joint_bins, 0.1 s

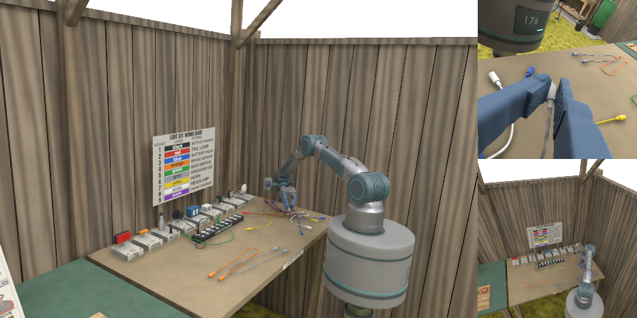R joints 36 71 67 20 109 7, 452 -209 939, -52 77 -36, 80 59 12, 10. Torso joints 257. Base. Camera -196 1503 1619, 48 -85 -23, -87 -50 5

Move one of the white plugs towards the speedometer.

132 125 127 139 128 137 15 128 128 128 128
